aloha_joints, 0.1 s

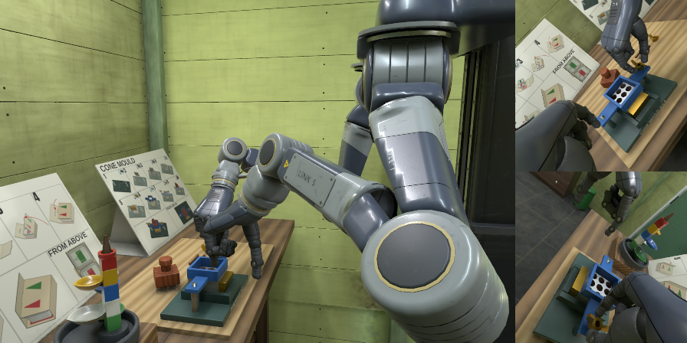R joints -2 22 -13 92 39 -95 -60, 434 -20 101, 2 0 -100, 11 99 0, 10, tips 16 28 124, 16 61 125, 7 44 65, -10 42 58, -22 41 53. L joints 84 52 -116 134 25 -69 37, 347 153 140, 0 -1 -100, -94 35 0, 53, tips 15 0 124, 15 -93 125, 6 -43 74, -10 -40 66, -21 -39 60. Torso joints 659. Base. Camera 166 764 427, 21 -96 -18, -98 -22 -1
[1.473, 0.915, -2.032, 2.335, 0.433, -1.203, 0.641, 0.55, 0.015, 0.000, 0.124, 0.015, -0.093, 0.125, 0.006, -0.043, 0.074, -0.010, -0.040, 0.066, -0.021, -0.039, 0.060, -0.037, 0.376, -0.221, 1.604, 0.677, -1.653, -1.046, 0.10, 0.016, 0.028, 0.124, 0.016, 0.061, 0.125, 0.007, 0.044, 0.065, -0.010, 0.042, 0.058, -0.022, 0.041, 0.053, 0.659, 0.000, 0.000, 0.000]

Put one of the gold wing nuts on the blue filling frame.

[1.474, 0.915, -2.033, 2.335, 0.432, -1.202, 0.641, 0.55, 0.016, 0.000, 0.124, 0.015, -0.094, 0.125, 0.006, -0.043, 0.074, -0.010, -0.040, 0.065, -0.021, -0.039, 0.060, -0.039, 0.398, -0.218, 1.624, 0.684, -1.686, -1.020, 0.15, 0.016, 0.025, 0.124, 0.016, 0.067, 0.125, 0.007, 0.043, 0.068, -0.010, 0.041, 0.060, -0.021, 0.040, 0.056, 0.659, 0.000, 0.000, 0.000]
